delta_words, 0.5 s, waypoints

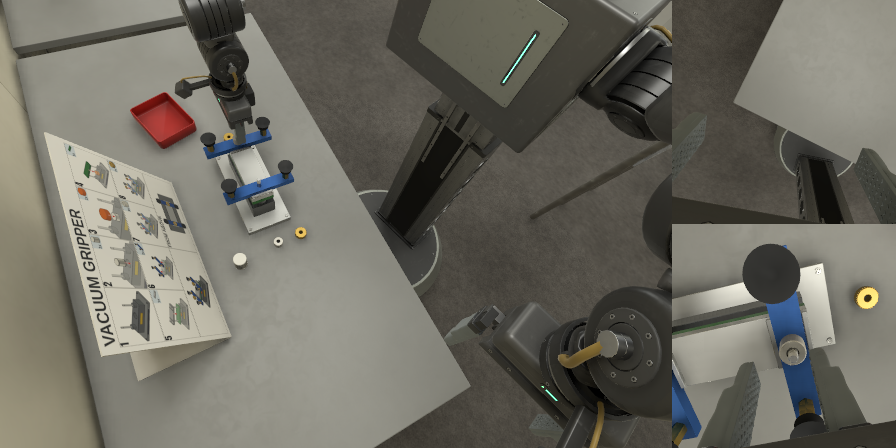R -141 676 552, 0 100 0, -46 0 89, 38. L 226 406 24, 0 100 0, -68 0 73, 110. Base. Camera 840, 11 89 44, 99 -12 0

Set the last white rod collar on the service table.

R left 4 down 33 away 6 tipaway 0 L near 1 B500500500
